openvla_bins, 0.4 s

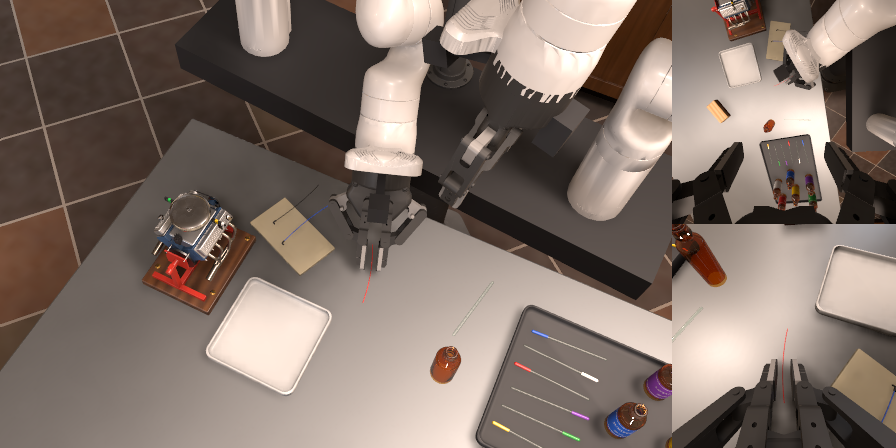R 49 37 935, -8 90 42, -99 -11 4, 15. L 138 -56 674, -17 51 85, 62 -61 49, 85. Camera 1707, 2 -50 -87

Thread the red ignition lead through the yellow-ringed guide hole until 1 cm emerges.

128 130 131 129 128 128 44 128 128 128 128 128 128 255
